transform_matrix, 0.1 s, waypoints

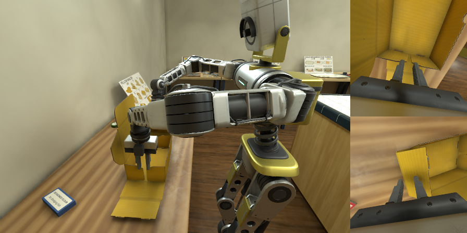R 471 -139 113, 0 27 -96, 0 96 27, 28. L 473 158 85, 1 -1 -100, -100 0 -1, 23. Base. Camera 302 670 517, 9 -91 -40, -100 -9 -1
right matrix: -1.000 0.001 0.001 0.471 0.002 0.962 0.275 -0.139 0.000 0.275 -0.962 0.113; gripper: 0.028
left matrix: 0.001 -1.000 0.008 0.473 -1.000 -0.001 -0.006 0.158 0.006 -0.008 -1.000 0.085; gripper: 0.023
base: 0.000 0.000 0.000

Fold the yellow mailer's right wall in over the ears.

right matrix: -1.000 0.001 0.000 0.474 0.001 0.987 0.158 -0.114 0.000 0.158 -0.987 0.118; gripper: 0.042
left matrix: 0.000 -1.000 -0.003 0.473 -1.000 0.000 0.000 0.159 0.000 0.003 -1.000 0.073; gripper: 0.025
